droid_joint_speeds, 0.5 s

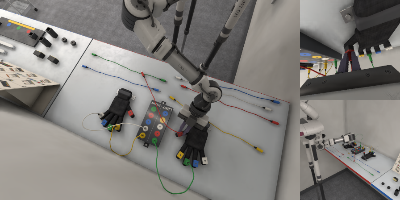R joints 27 101 -112 114 44 -71 105, 791 184 905, 70 -3 -71, 4 100 -1, 11. Torso joints 675. Base. Camera 873 119 1534, -21 -21 -95, -50 86 -7

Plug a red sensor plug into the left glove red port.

[0.01, 0.03, 0.01, 0.02, 0.03, 0.01, 0.01, 0.77, 0.003, 0.000, 0.000, 0.000]
